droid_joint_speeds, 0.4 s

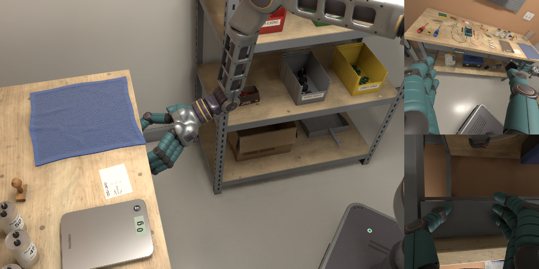R joints 93 70 2 83 123 62 96, 252 -974 18, 71 -58 -40, 64 77 1, 120, tips 0 -75 232, 37 73 234, 0 73 235, -37 73 235. L joints 27 25 14 139 -80 -34 115, 592 42 434, 48 -73 -49, -72 -65 26, 202, tips 0 120 232, 37 -117 234, 0 -117 234, -37 -117 234. Torso joints 238. Camera 951 -323 1142, -58 -33 -75, -51 86 2

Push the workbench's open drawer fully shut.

[0.12, -0.06, -0.03, 0.26, -0.05, 0.18, -0.14, 0.23, 0.000, -0.037, 0.000, 0.000, 0.038, 0.000, 0.000, 0.038, 0.000, 0.000, 0.036, 0.001, 0.00, 0.00, 0.00, 0.00, 0.00, 0.00, 0.00, 0.00, 0.000, 0.000, 0.000, 0.000, 0.000, 0.000, 0.000, 0.000, 0.000, 0.000, 0.000, 0.000, 0.000]
